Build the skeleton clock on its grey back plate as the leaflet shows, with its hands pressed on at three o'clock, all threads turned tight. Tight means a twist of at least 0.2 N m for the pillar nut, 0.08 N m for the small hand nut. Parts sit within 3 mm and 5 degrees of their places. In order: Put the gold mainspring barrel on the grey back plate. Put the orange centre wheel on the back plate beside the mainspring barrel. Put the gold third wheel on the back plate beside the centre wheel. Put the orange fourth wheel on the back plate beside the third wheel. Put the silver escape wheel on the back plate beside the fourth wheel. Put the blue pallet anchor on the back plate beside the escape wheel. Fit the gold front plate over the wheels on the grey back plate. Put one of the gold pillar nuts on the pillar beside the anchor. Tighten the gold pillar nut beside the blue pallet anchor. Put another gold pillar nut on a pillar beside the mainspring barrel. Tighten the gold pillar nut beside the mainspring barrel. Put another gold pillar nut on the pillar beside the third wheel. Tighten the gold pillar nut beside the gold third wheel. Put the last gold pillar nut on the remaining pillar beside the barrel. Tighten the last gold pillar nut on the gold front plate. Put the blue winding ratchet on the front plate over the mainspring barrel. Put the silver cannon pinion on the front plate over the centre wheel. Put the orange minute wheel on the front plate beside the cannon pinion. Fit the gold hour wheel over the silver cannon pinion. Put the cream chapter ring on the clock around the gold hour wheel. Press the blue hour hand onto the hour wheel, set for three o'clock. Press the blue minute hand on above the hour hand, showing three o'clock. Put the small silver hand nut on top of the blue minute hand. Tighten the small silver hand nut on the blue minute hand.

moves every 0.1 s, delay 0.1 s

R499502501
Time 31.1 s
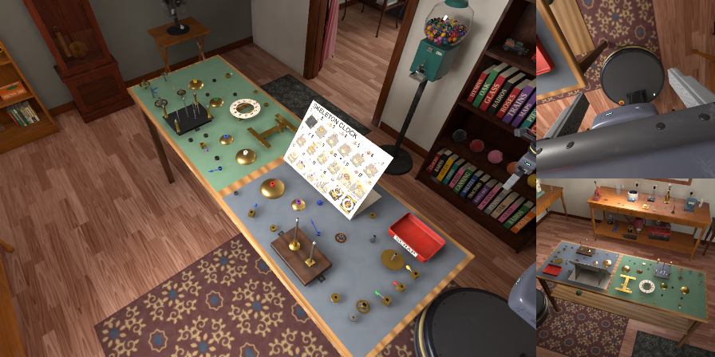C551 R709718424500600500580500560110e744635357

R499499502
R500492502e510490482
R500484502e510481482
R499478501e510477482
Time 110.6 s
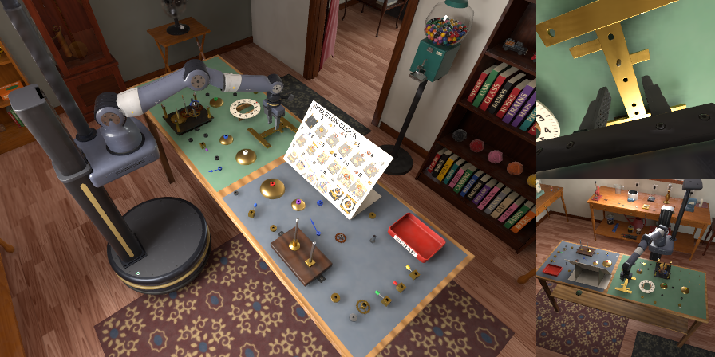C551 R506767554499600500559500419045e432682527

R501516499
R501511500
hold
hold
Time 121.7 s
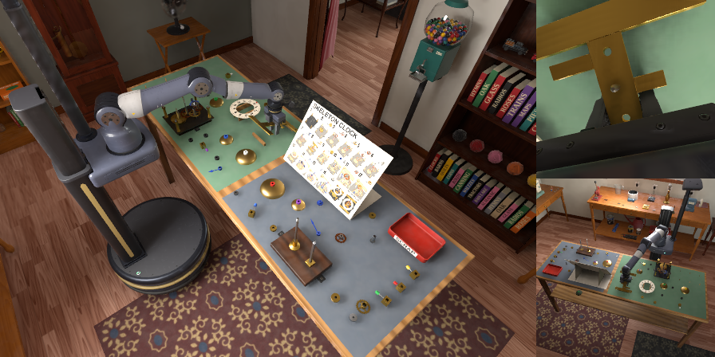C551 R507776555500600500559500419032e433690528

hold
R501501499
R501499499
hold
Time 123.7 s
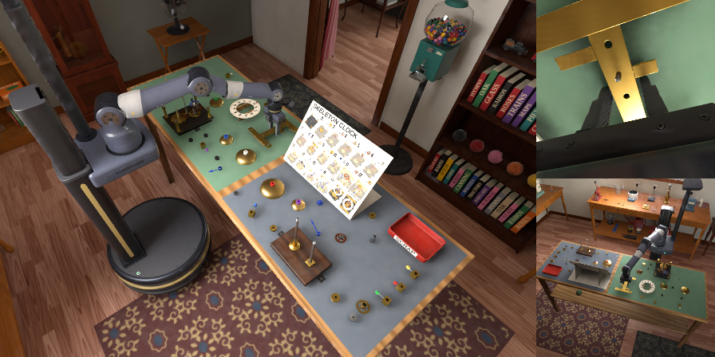C551 R507775555500600500559500419040e433689528

hold
R501501499
R501501499501500500480
hold
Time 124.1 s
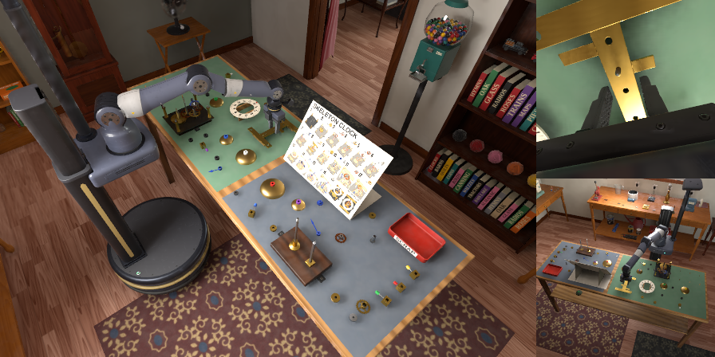C551 R506773555500600500559500419040e433687528

R501501499
hold
hold
hold
R501489500
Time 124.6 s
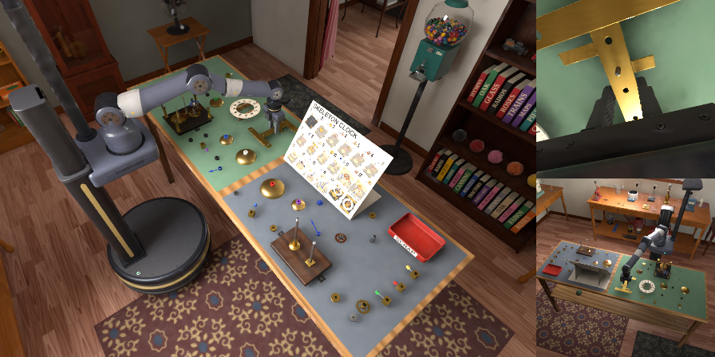C551 R506773555500600500559500419032e433686528

R499476500
R490463502
R477460504
R464465507
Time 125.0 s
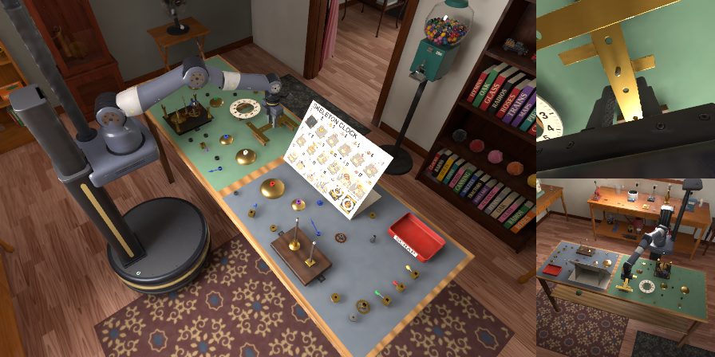C551 R503763555500600500559500419032e431678528

R455475509
R450480510
R449481510
R449482509
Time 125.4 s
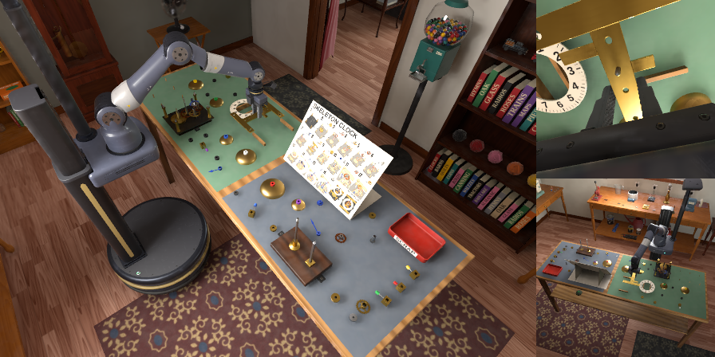C551 R484752560500600500559500419032e419655529

R449481510
R451481510
R451481509
R451482509
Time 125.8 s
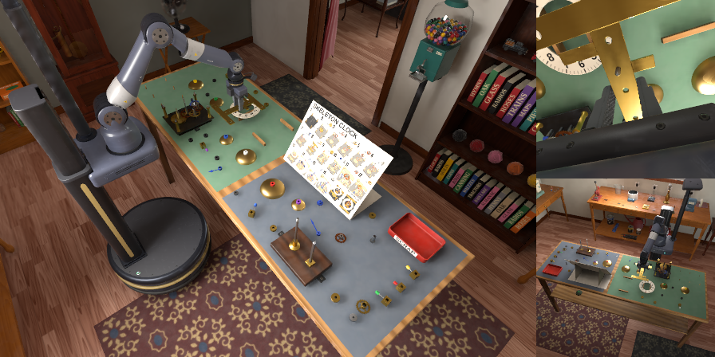C551 R462745565500600500559500419032e404638530

R449482510
R449483510
R450485510
R449490510
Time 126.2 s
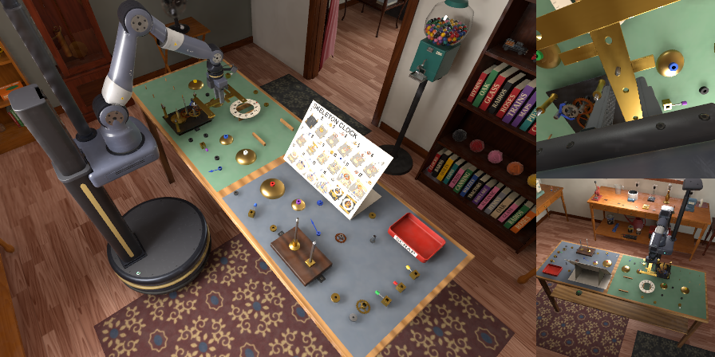C551 R440737570500600500559500419032e389627529

R448494510
R448496510
R448498510
R449500510500499501500
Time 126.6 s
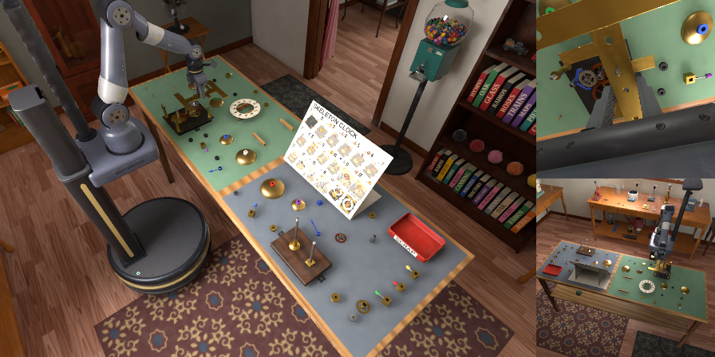C551 R417735575500600500559500419032e375620528

R452503510
R465507507
R479510504
R490507501
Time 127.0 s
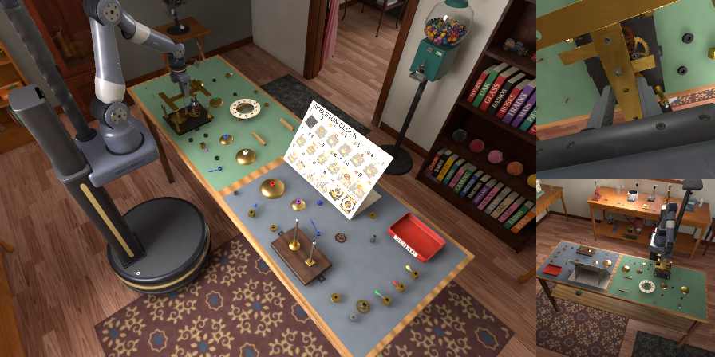C551 R399738579500600500559500420032e366618527

hold
hold
hold
R501502499
R500504498499501500500
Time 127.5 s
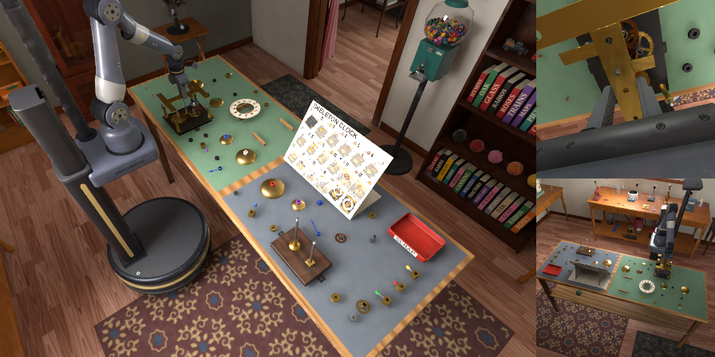C551 R397739579499600500559501420032e366618528

R500505498
R501505498
R501506498
R501506498
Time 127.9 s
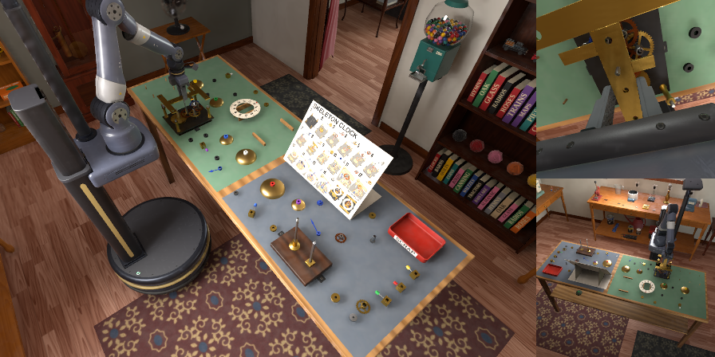C551 R397741579499600499559500419032e367619530

R501503499
hold
R501499499
hold
R501501499
